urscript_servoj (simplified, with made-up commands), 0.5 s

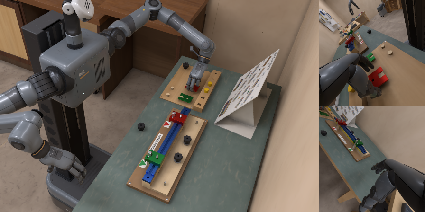R joints -48 63 68 139 103 -78 -9, 339 -420 182, 0 0 -100, 91 42 0, 96, tips 17 -13 122, 29 106 123, 6 107 125, -18 107 121. L joints 30 100 -45 96 138 -71 -92, 442 440 19, 0 0 -100, -6 100 0, 61, tips 17 -7 124, 27 -85 125, 6 -85 124, -13 -40 67. Torso joints 626. Camera 907 -858 1179, -32 64 -70, 86 50 6
right: servoj([-0.8409, 1.0961, 1.1885, 2.4271, 1.7892, -1.3534, -0.1554])
right: rq_move(0)
right: set_thumb([0.017, -0.013, 0.122])
right: set_index([0.029, 0.106, 0.123])
right: set_middle([0.006, 0.107, 0.125])
right: set_ring([-0.018, 0.107, 0.121])
left: servoj([0.5322, 1.7410, -0.7849, 1.6693, 2.4134, -1.2422, -1.6010])
left: rq_move(92)
left: set_thumb([0.017, -0.007, 0.124])
left: set_index([0.027, -0.085, 0.125])
left: set_middle([0.006, -0.085, 0.124])
left: set_ring([-0.013, -0.040, 0.067])
set_torso([0.626])

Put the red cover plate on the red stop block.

right: set_index([0.029, 0.106, 0.124])
left: servoj([0.5188, 1.7252, -0.7930, 1.6676, 2.4024, -1.2153, -1.6003])
left: rq_move(96)
left: set_thumb([0.017, -0.010, 0.124])
left: set_index([0.027, -0.083, 0.125])
left: set_middle([0.006, -0.083, 0.124])
